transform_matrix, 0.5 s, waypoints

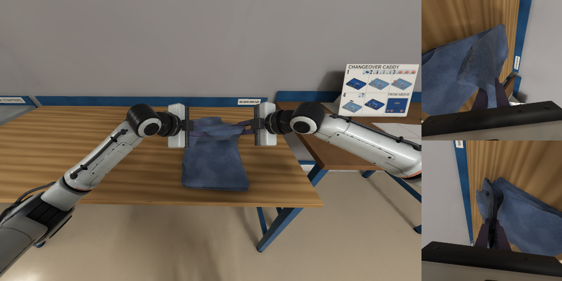R 611 -95 178, 63 52 -58, -67 -1 -74, 14. L 605 32 176, 65 -48 -59, 68 1 74, 17. Base. Head 0 40. Camera 156 0 505, 76 0 -64, 0 -100 0
right matrix: 0.392 -0.673 0.627 0.611 -0.854 -0.013 0.520 -0.095 -0.342 -0.739 -0.580 0.178; gripper: 0.014
left matrix: 0.342 0.678 0.651 0.605 0.879 0.014 -0.476 0.032 -0.332 0.735 -0.591 0.176; gripper: 0.017
base: 0.000 0.000 0.000
head: 0.002 0.700

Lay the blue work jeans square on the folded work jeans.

right matrix: 0.465 -0.474 0.748 0.557 -0.852 -0.010 0.523 -0.101 -0.240 -0.881 -0.408 0.125; gripper: 0.008
left matrix: 0.417 0.474 0.776 0.552 0.878 0.011 -0.478 0.027 -0.235 0.881 -0.411 0.124; gripper: 0.009
base: 0.000 0.000 0.001
